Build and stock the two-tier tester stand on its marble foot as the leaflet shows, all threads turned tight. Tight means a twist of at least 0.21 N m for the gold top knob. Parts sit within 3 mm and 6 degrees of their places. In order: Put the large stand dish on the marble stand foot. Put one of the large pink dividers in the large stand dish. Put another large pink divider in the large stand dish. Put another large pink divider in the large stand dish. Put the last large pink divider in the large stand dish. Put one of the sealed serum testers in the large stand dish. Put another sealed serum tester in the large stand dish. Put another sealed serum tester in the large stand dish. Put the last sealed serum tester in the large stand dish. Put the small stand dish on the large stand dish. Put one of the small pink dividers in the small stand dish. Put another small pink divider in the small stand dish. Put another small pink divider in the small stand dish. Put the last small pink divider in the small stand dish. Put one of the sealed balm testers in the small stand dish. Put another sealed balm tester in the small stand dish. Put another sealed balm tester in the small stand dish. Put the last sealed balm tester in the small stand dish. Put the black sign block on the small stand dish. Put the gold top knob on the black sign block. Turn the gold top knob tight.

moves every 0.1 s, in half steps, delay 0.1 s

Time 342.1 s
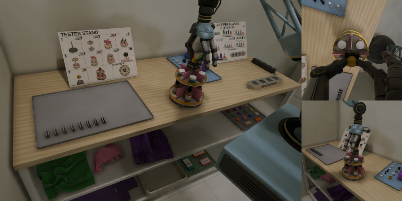C537 R565607494501600494564495423024t500476675i530596676m500523678r470595676e546475403

hold
Rt500526489i500499501m500459479
Rt500512496i500499500m500480493
R500502498t500499500i500500499m500499500
Ri500501500m500500501
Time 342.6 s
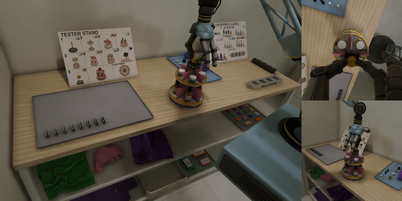C537 R565607494501600495564495423025t500475675i530595676m500523678r470595676e546475403

Ri500501500m500500499
Rt500500499m500500499
Rt500499500m500501499
Rt500494500i500505497m500505500r500505498
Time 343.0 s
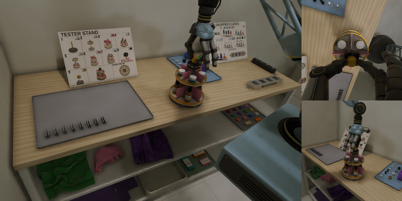C537 R565607494501600495563495423030t500473675i530596676m500526678r470595676e546475402

Rt500489500i500517491m500510500r500517491
Rt500489500i500517490r500520488
Rt500494500i500516489m500505500r500518488
Rt500499501r500514490
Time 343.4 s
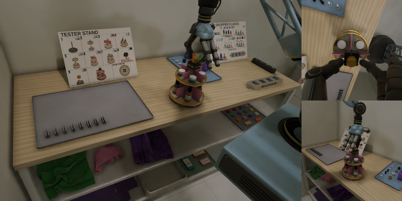C537 R565607494501600495563495423048t500463675i530612667m500534678r470612667e546475402

Ri500509493r500509493
Rr500505496
Ri500506495r500502498
R500498502i500505496r500504496
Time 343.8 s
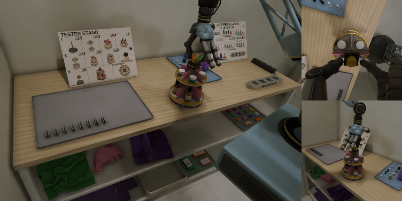C537 R565607494501600495563495423048t500463676i530617663m500535678r470622660e546475402

Ri500505496
R500498500i500508493
R500498498i500505496r500504496
R500496500i500503497
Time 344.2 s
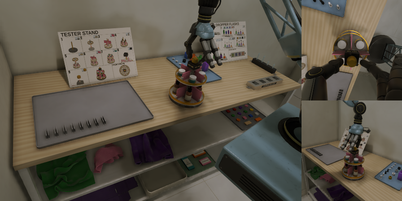C537 R565607494501600495563495423048t500463676i530623659m500535678r470622660e546475402

hold
R500498500
R500496500
R500478500
